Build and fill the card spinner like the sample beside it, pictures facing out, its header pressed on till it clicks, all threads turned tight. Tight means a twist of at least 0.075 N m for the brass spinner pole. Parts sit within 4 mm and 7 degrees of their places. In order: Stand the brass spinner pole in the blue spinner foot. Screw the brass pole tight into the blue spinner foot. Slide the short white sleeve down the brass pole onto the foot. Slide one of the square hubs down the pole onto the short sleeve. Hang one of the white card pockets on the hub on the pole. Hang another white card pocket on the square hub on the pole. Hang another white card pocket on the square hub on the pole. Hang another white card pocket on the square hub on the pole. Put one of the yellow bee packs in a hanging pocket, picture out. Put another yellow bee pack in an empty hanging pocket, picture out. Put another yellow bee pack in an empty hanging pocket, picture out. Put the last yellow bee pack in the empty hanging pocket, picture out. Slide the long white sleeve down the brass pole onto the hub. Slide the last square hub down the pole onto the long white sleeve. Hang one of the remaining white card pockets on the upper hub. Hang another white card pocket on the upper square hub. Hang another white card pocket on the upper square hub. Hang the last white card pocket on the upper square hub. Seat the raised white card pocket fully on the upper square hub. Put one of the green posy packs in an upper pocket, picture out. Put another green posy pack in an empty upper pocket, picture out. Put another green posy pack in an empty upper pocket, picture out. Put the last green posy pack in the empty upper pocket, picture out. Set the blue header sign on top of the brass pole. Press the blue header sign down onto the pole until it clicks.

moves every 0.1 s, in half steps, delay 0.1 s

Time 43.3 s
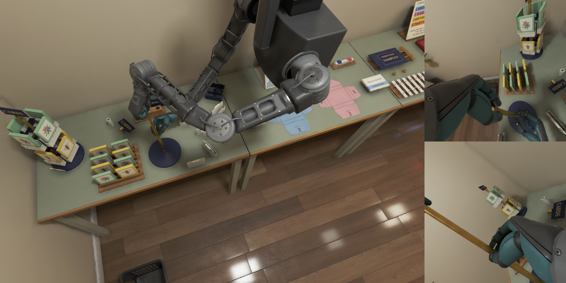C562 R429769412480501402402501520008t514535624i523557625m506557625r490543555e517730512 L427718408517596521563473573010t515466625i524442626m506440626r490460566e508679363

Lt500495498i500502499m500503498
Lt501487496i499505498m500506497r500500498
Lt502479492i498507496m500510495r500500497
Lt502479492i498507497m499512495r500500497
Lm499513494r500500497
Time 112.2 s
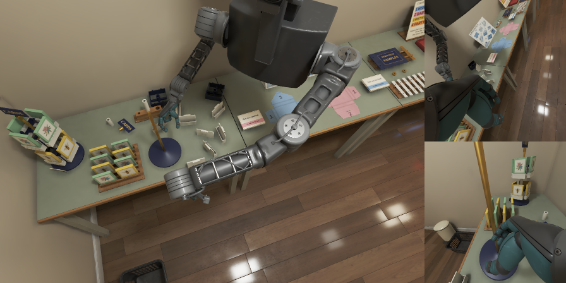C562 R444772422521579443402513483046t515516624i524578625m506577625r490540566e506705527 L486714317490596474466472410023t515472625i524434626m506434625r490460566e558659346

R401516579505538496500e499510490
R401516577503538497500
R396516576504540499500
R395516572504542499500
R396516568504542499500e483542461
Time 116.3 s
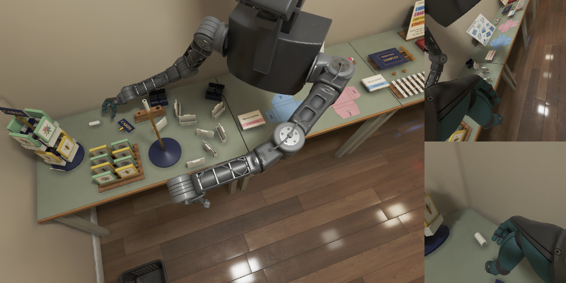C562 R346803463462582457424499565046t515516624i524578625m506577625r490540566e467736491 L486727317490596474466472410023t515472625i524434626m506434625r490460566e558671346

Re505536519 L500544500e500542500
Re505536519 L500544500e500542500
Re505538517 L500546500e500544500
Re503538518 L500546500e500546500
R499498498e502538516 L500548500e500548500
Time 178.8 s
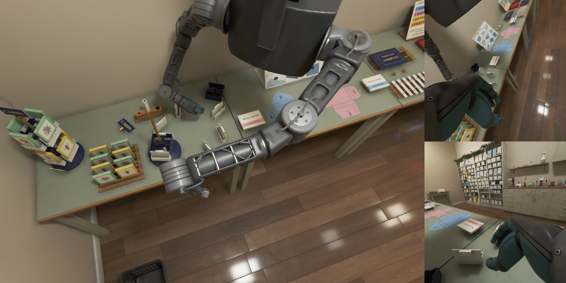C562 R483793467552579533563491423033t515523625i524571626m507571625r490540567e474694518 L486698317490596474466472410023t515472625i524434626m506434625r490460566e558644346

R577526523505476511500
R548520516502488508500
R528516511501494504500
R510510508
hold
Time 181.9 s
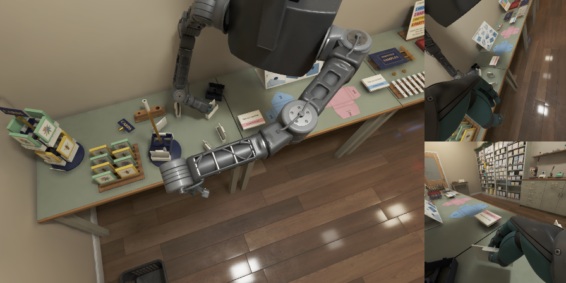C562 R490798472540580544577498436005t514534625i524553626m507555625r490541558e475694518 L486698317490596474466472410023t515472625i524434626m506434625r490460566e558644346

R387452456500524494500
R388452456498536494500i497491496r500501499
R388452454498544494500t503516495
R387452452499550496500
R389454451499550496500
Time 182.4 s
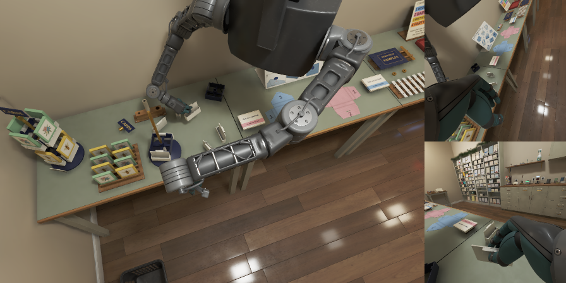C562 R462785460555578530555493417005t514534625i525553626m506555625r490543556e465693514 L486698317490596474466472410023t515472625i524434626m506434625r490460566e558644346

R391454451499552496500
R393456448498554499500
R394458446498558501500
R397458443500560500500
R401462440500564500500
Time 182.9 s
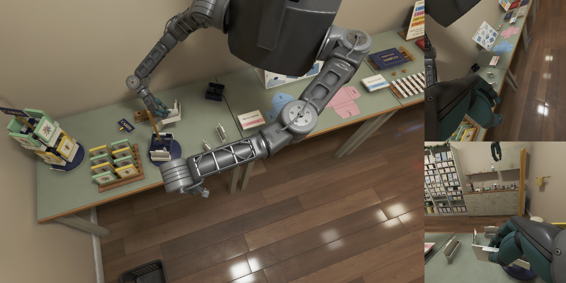C562 R435773445564577499510491401005t515534625i524553626m506555625r490543556e462694511 L486698317490596474466472410023t515472625i524434626m506434625r490460566e558644346

R407466438500568500500e512506499
R419474439500570500500e522508504
R430482442502570501500
R447494444504570501500
R461502448506572500500
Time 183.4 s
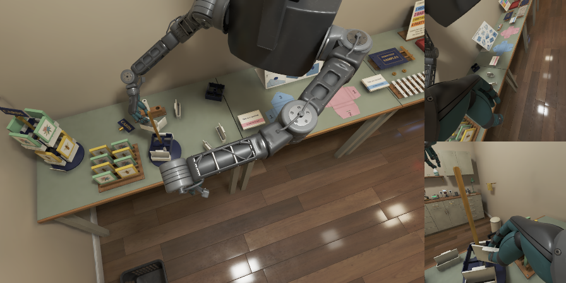C562 R413766429553577464452492412005t515534625i524553626m506555625r490543556e466696511 L486698317490596474466472410023t515472625i524434626m506434625r490460566e558644346

R475512453506572500500
R485520459506570500500
R497522466506558500500
R503520474504548501500
R506520478502540499500
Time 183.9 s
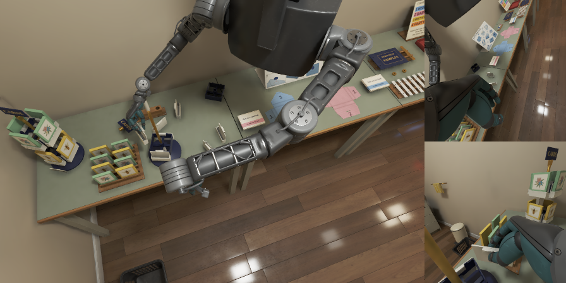C562 R407770417527579445413496452005t515534625i524553626m506555625r490543556e474697514 L486698317490596474466472410023t515472625i524434626m506434625r490460566e558643346

R509524479502542499500t503512497i497492497m499495497r500501500
R513532480502548499500e628578414
R518542483503552497500t503513496e629568396
R525550485503546497500t503514495i498490496m500495497e611548397
R528552488503536497500t503516495m500494497e589532409
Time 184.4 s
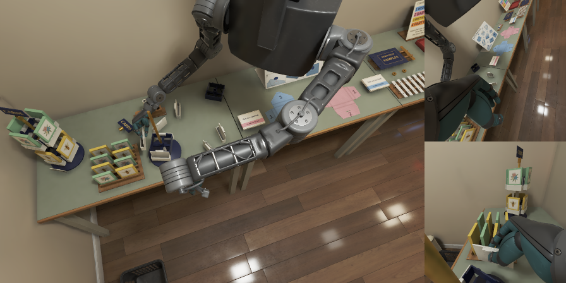C562 R410778412505580440401499489005t515534625i523553626m506555625r490543556e497711500 L486698317490596474466472410023t515472625i524434626m506434625r490460566e558643346

R527544493504522499500i498489496e555516442
R518530497t503514496i497490496m500495498e522506475
R506514500t503512497i497492497m500496498e503500497
Re497500505
hold
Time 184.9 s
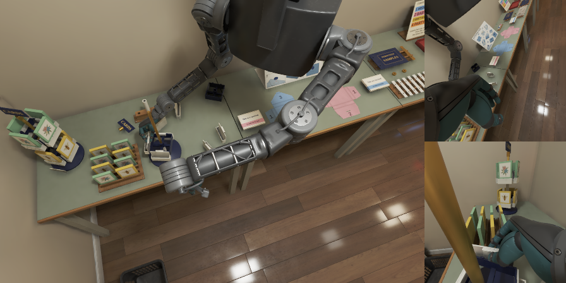C562 R414786411498581441400499502005t515533625i523553626m506555625r490543556e509715488 L486698317490596474466472410023t515472625i524434626m506434625r490460566e558644346

R500500500i499492497
hold
hold
R500500500500502500500
R500500500499502498500
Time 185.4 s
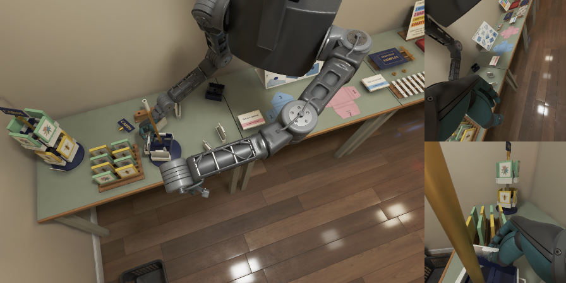C562 R414786411498581441400499502005t515533625i524553626m506555625r490543556e509715488 L486698317490596474466472410023t515472625i524434626m506434625r490460566e558644346

R504504501499502496500e497498505
R505508505498504494500e494496508
R509514504498506492500e497498505
R509516502497506490500e497500503
R504522501498504494500e494502500
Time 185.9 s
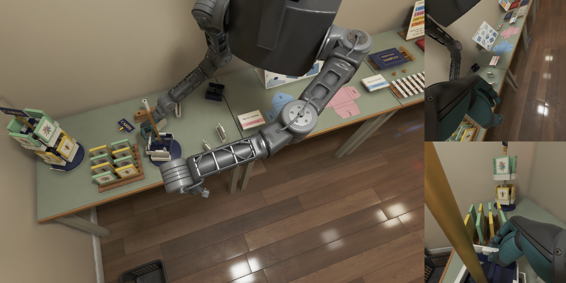C562 R416788411500580440400504506005t515533625i524553626m506555625r490543556e509715489 L486698317490596474466472410023t515472625i524434626m506434625r490460566e558643346

R501524502
R500526500
R498522501
R498514501
hold
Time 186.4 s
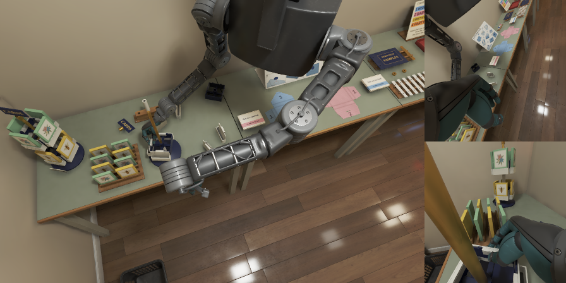C562 R416794411500580440400506507005t515533625i524553626m506555625r490543556e507715488 L486698317490596474466472410023t515472625i524434626m506434625r490460566e558643346

Rt502512497i497491497m500496499
Rt502513496i497491496
Rt501509497i498493497m500497499
Rt501503499i500498499m500499499
Rt500499500i501501500m500501499
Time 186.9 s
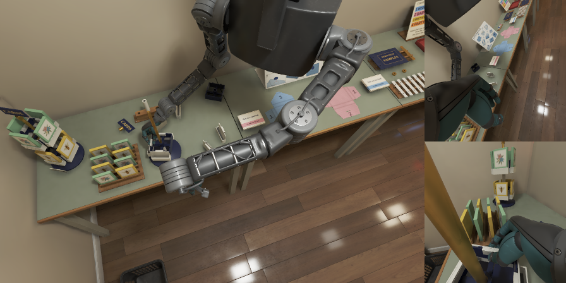C562 R416794411501580440400506507006t515533625i524553626m507555625r490543556e506715488 L486698317490596474466472410023t515472625i524434626m506434625r490460566e558643346

Rt500497500i500503500m500504500
Rt500495500i500505500m500505500
Rt500494499i500512499m500507500r500498504
Rt500499499i500509499r500497506
Rt500501500i499505500r500497507
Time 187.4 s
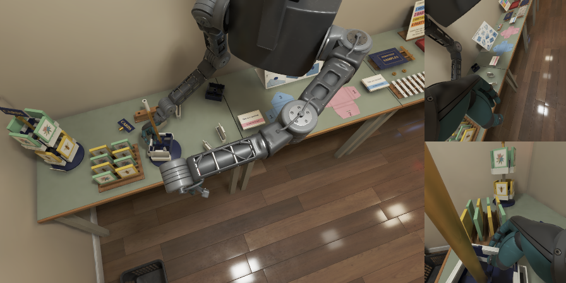C562 R416794411501580440400506507019t515527624i524562625m507561625r490542558e506715488 L486698317490596474466472410023t515472625i524434626m506434625r490460566e558644346

R501498502t500502500r500499505
R501484510i500499500r500500505
R500466525t500501500m499501501
R496438540
R490416548e500470575
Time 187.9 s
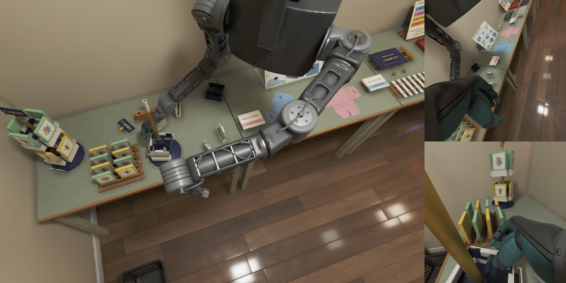C562 R416790415500580440400506507019t515529624i524564625m506564625r490540566e507714490 L486698317490596474466472410023t515472625i524434626m506434625r490460566e558643346

R481396545e472458597
R476386533e454452597
R470382520e454456575
R466382513
R463380508
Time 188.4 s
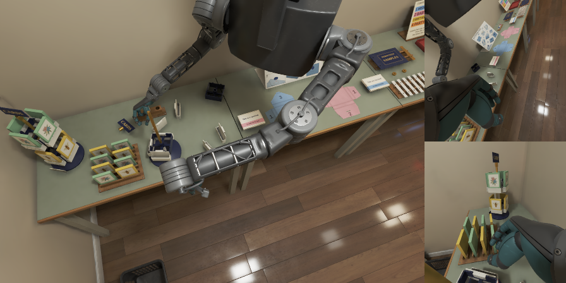C562 R410762424500580440400506507019t515530624i524564625m506564626r490540566e502705511 L486698317490596474466472410023t515472625i524434626m506434625r490460566e558644346

R462382504
R463386502499498498500
R463392502e445474525
R468408503e449476520
R473428501e459484511
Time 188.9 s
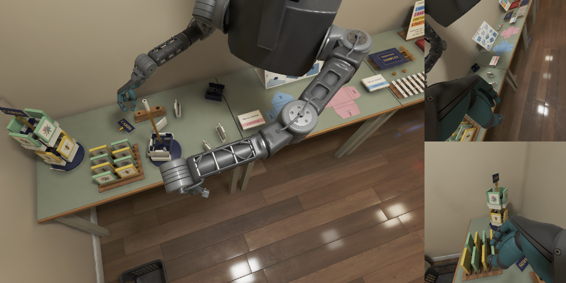C562 R400733425501580440400506507019t515530624i524564625m506564626r490540566e490698518 L486698317490596474466472410023t515472625i524434626m506434625r490460566e558643346

R484452500e474490505
R487468499e484494502
Re492496502
R498496501
hold
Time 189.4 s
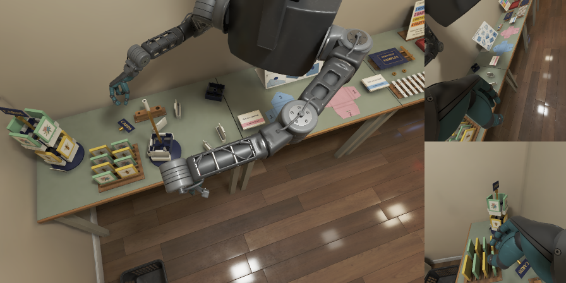C562 R397724425501580440400507507019t515530624i524564625m506564626r490540566e483696519 L486698317490596474466472410023t515472625i524434626m506434625r490460566e558643346

R500500500
hold
R500506500e500506500 L500504500e500506500
R500514500e502516499 L500514500e500514500
R500524500e502526499 L500526500e500526500
R500534500e500534500 L500534500e500534500
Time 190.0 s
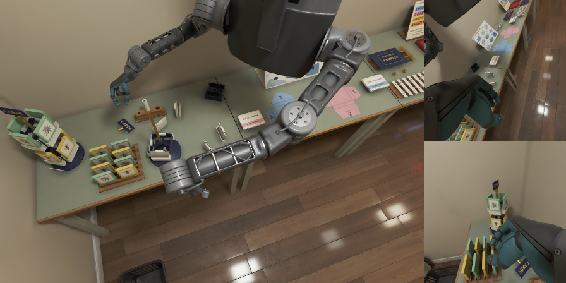C562 R397726425501580440400507507019t515530624i524564625m506564626r490540566e483697520 L486700317490596474466472410023t515472625i524434626m506434625r490460566e558645346

R500544500e500542500 L500542500e500542500
R500552500e502546499 L500552500e500548500
R500552500e504546499 L500554500e500548500
R500548500e502544499 L500548500e500546500
R500544500e500544500 L500542500e500544500
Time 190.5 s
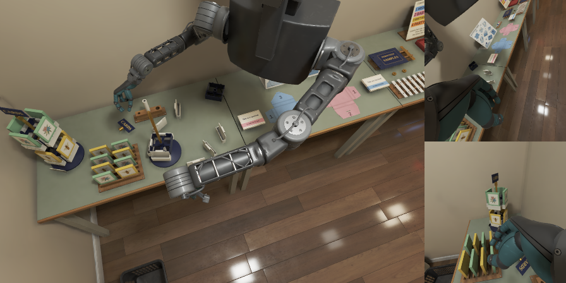C562 R397737425501580440400507507019t515530624i524564625m506564626r490540566e484707519 L486712317490596474466472410023t515472625i524434626m506434625r490460566e558655346

R500542500e500544500 L500542500e500544500
R500544500e500544500 L500544500e500544500
R500542500e500544500 L500542500e500542500
R500544500e500544500 L500544500e500544500
R500542500e500544500 L500542500e500542500
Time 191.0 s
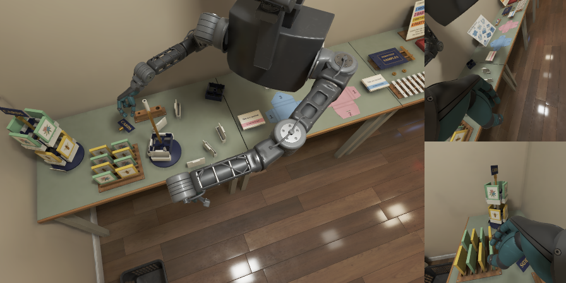C562 R397749425501580440400507507019t515530624i524564625m506564626r490540566e484718519 L486723317490596474466472410023t515472625i524434626m506434625r490460566e558667346

R500544500e500544500 L500544500e500544500
R500542500e500544500 L500542500e500542500
R500544500e500544500 L500546500e500544500
R500546500e501544502 L500546500e500546500
R500548500e501544502 L500546500e500546500
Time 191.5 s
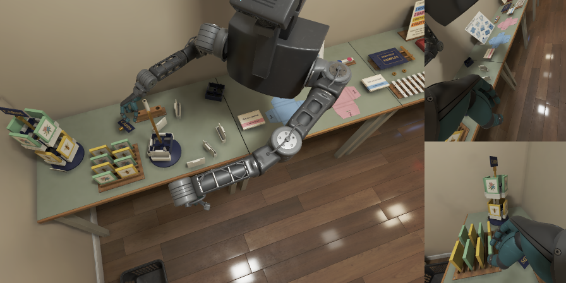C562 R397760425501580440400506507019t515530624i524564625m506564626r490540566e484730519 L486735317490596474466472410023t515472625i524434626m506434625r490460566e558678346

R500542500e500544500 L500542500e500544500
R500540500e500542500 L500540500e500542500
R500540500e500542500 L500540500e500540500
R500542500e500542500 L500542500e500542500
R500542500e500542500 L500542500e500542500
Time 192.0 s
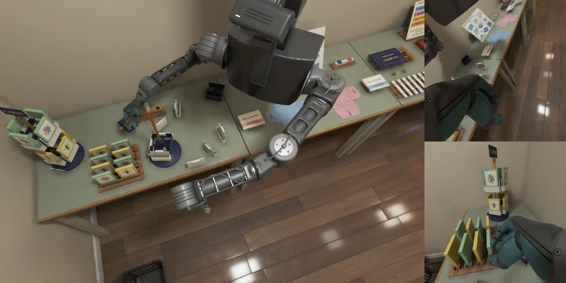C562 R397771425501580440400506507019t515530624i524564625m506564626r490540566e484741519 L486745317490596474466472410023t515472625i524434626m506434625r490460566e558689346

R500542500e500542500 L500542500e500542500
R500542500e501542502 L500542500e500542500
R500540500e501542502 L500540500e502542499
R500532500e499540502 L500534500e501538498
R500524500e497534503 L500524500e501530498
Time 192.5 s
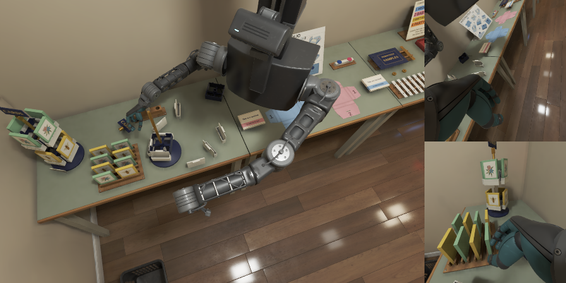C562 R397781425501580440400507507019t515530624i524564625m506564626r490540566e484751519 L486756317490596474466472410023t515472625i524434626m506434625r490460566e558700346

R500514500 L500512500
hold
hold
hold
hold
R500500500
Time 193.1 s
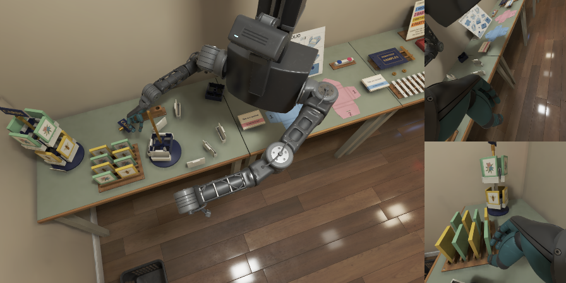C562 R397784425501580440400506507019t515530624i524564625m506564626r490540566e483756520 L486758317490596474466472410023t515472625i524434626m506434625r490460566e558703346

L506506507502494499500t500504500i500495500m500495500
L516514521506486500500e538510473
L529528540513470501500e565520456
L541540559519454503500t500502500m500499500e593538446
L547548574522442504500e610554447
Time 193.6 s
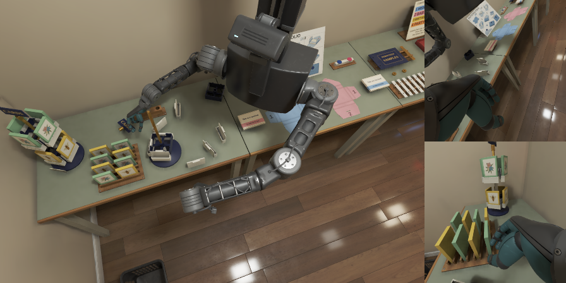C562 R397784425501580440400507507019t515530624i524564625m506564626r490540566e483756520 L490762323493597478480477405031t515476625i524429626m506430625r490460566e565705341

L550550584522436504500e620568459
L547550591522434506500
L547552597521432509500
L544554600519432509500
L540554603517430510500
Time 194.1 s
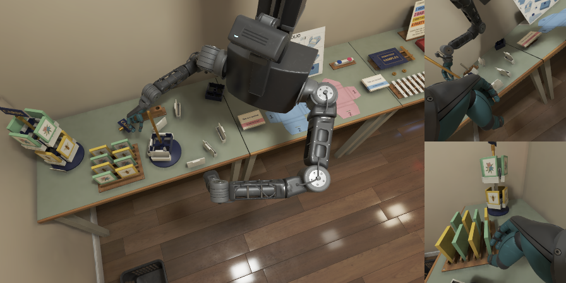C562 R397784425501580440400507507019t515530624i524564625m506564626r490540566e483756520 L502775346496600493535495407032t515477625i524429626m506429625r490460566e594721332

L534552603515430508500
L530550604514432507500e580532513
L521546600514432505500
L512542598515432502500
L504536592515432500500
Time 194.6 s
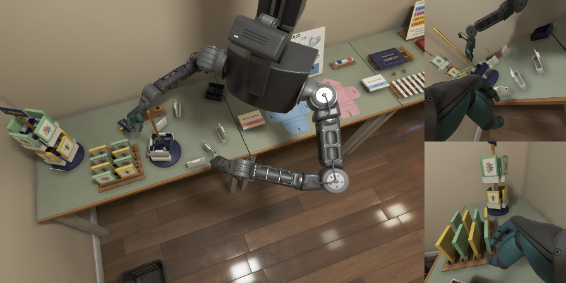C562 R397784425501580440400507507019t515530624i524564625m506564626r490540566e483756520 L509787371492600500582507444032t515477625i524429626m506430625r490460566e617731335

L496532586516432498500
L487524576515430496500
L481520567517430495500
L476514558520430497500
L474512550522432498500
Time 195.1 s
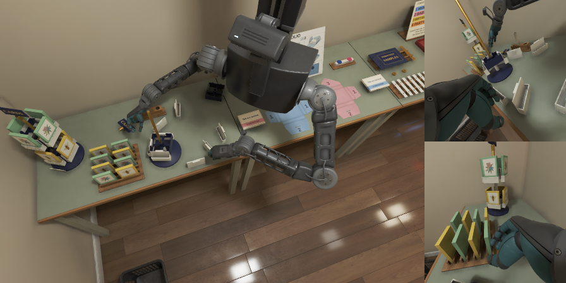C562 R397784425501580440400506507019t515530624i524564625m506564626r490540566e483756520 L506795392491599510600508501032t515477625i524429626m506429625r490460566e618750347

L472508543522434498500
L472506535521438501500
L472504528519444503500
L475506523518454504500
L480506518515466502500
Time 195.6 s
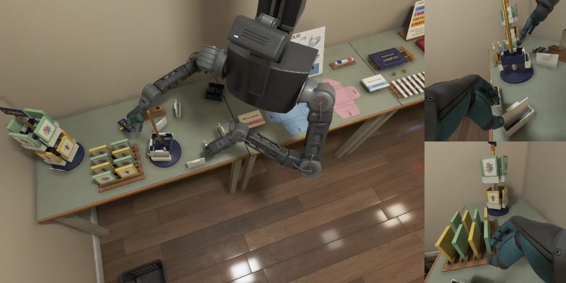C562 R397784425501580440400506507019t515530624i524564625m506564626r490540566e483756520 L499796402482596523585503553032t515477625i524429626m506429625r490460566e612768368

L484506511509480502500
L491506505504490501500
hold
L498500501
L498500501500500500500
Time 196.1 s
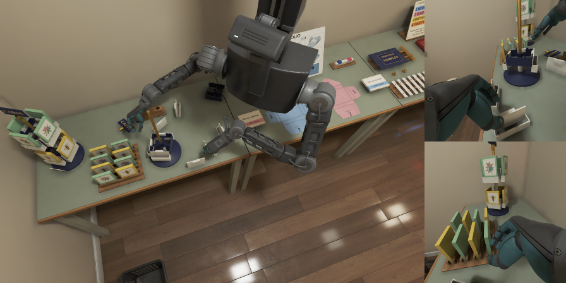C562 R397784425501580440400507507019t515530624i524564625m506564626r490540566e483756520 L496797405478594526577500564032t515477625i524429626m506430625r490460566e610772375

hold
hold
hold
L496522509t500494500i500507500m500505500
L492542517501500502500e501504510
L491548519t500494500i500507500m500505500
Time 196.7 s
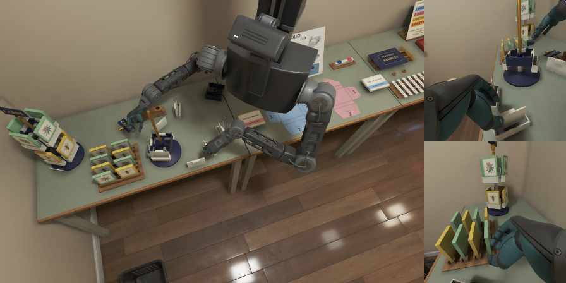C562 R397784425501580440400507507019t515530624i524564625m506564626r490540566e483756520 L496799405478594526577501564030t515476625i524431626m506431625r490460566e609773376

L493540512t500495500i500507499m500505500
L496524507t500496500i500507500m500505500
Lt500495500i500506500m500505500
Lt500495500i500506500m500505500
Lt500495500i500507500m500505500
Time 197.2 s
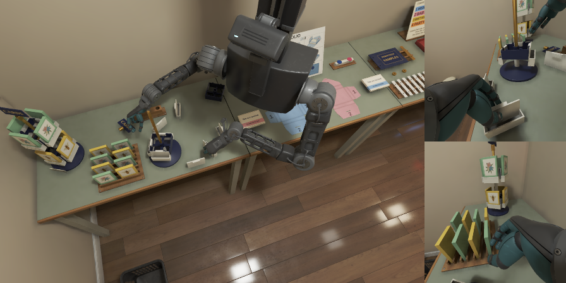C562 R397784425501580440400506507019t515530624i524564625m506564626r490540566e483756520 L494807408477594526577501564011t515467625i524442626m506439625r490460566e609774378

Lt500500499i499502499m500505500
Lt500498499i499502499m500501500
Lt501491498i499505498m500502499
Lt502485496i499508498m500503498r500500497
Lt502482495i498510497m499506497
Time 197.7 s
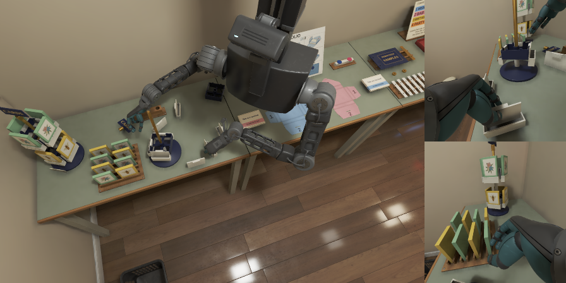C562 R397784425501580440400507507019t515530624i524564625m506564626r490540566e483756520 L494807408477594526577501564007t514466625i524445626m506443626r490460566e609774378

Lr500500497
L500498500m499507496r500500497
L498480501
L494456502500502500500r500500497
L473434507499512504500
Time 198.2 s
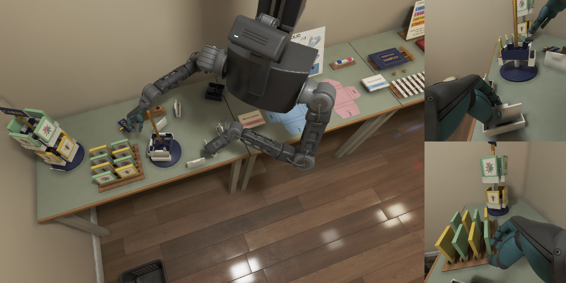C562 R397784425501580440400507507019t515530624i524564625m506564626r490540566e483756520 L494806408477594526577501564005t514464625i525446626m506443625r490460561e609773378

L448428514500528508500m500507497r500499497e444482470
L420436520501546510500e421468453
L399448519502560508500e400454446
L386452508501562502500r500499499e380438448
L379450496499558498500e367420453
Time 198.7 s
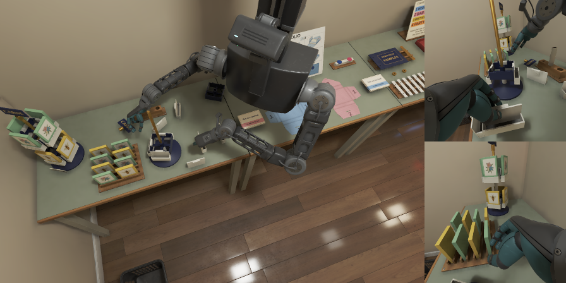C562 R397784425501580440400506507019t515530624i524564625m506564626r490540566e483756520 L479790412481592533592505540005t514464625i525446626m506443625r490459557e593768370

L379454483498550492500e363394454
L384466476497540490500t503484494r500499499e368376463
L400488475498526492500e393388481
L422510482499514496500e422418503
L452522490e453454511
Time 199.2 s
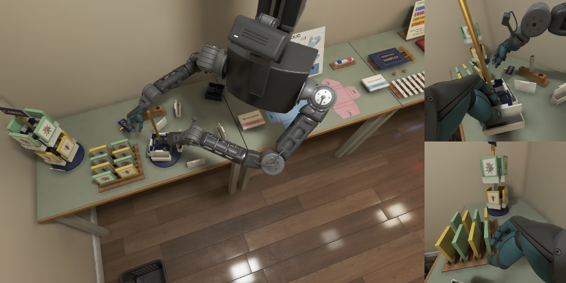C562 R397784425501580440400506507019t515530624i524564625m506564626r490540566e483756520 L451781408500593536600500501005t514464625i525446626m506443625r490457556e561742360

L474520495498500499500e475476509
L489514497e489492505
L496508499500500500500e497498503
hold
hold
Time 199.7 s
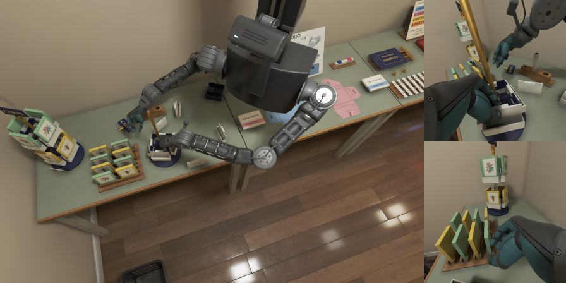C562 R397784425501580440400506507019t515530624i524564625m506564626r490540566e483756520 L444785407502594535600499498005t514464625i525446626m506443625r490457556e554735362

hold
L500500500506496500500
L499500498512494499500
L499500498516494498500
L499500498518494497500e505502496
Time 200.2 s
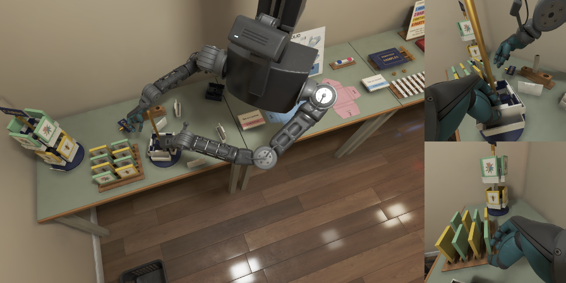C562 R397784425501580440400507507019t515530624i524564625m506564626r490540566e483756520 L444785407501592539600499500005t514464625i525446626m506443625r490457556e555737362

L499500498520492497500e504494491
L499502496518492497500
L499502498514494498500
L500500500512496499500
hold
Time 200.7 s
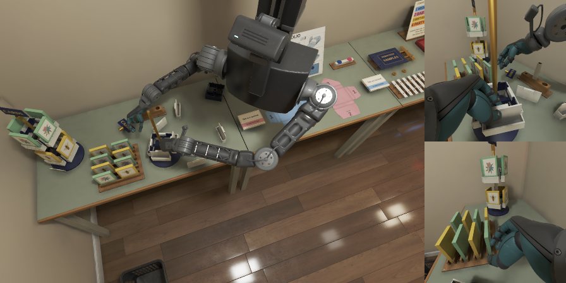C562 R397784425501580440400507507019t515530624i524564625m506564626r490540566e483756520 L444785406500585552600496506005t514464625i525446626m506443625r490457556e556737361

Lt504484495i497510496
L500500500
hold
hold
L498500501496498499500
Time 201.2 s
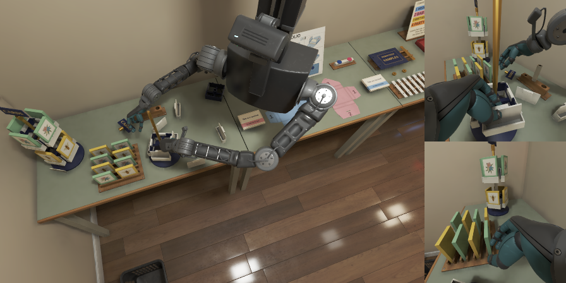C562 R397784425501580440400507507019t515530624i524564625m506564626r490540566e483756520 L444785407500584555600496507005t514465625i524446626m506444625r490457556e557738362

L496502501493496498500
L496500501489496499500
L496502501489498499500
L496500501487498499500
L496502501489496499500
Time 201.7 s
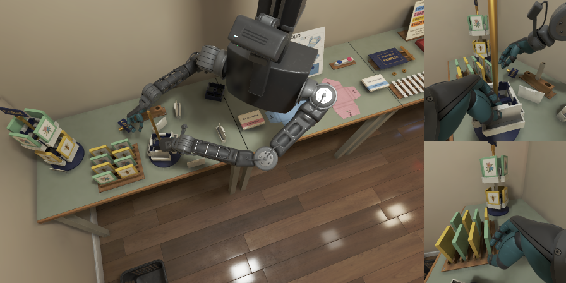C562 R397784425501580440400507507019t515530624i524564625m506564626r490540566e483756520 L443785406500587549599495509005t514465625i524446626m506444625r490457556e555736362

L497502503487496499500
L496504501489498499500
L496504501489498499500
L496510501491498498500
L499518502
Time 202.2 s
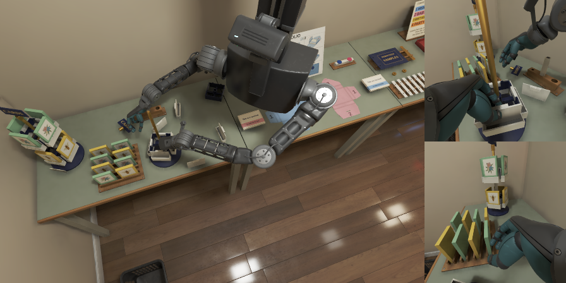C562 R397784425501580440400506507019t515530624i524564625m506564626r490540566e483756520 L442786406499591541599495512005t514465625i524446626m506444625r490457556e553734362

L501524502
L502524499
L502520499e501502502
L502512499
hold
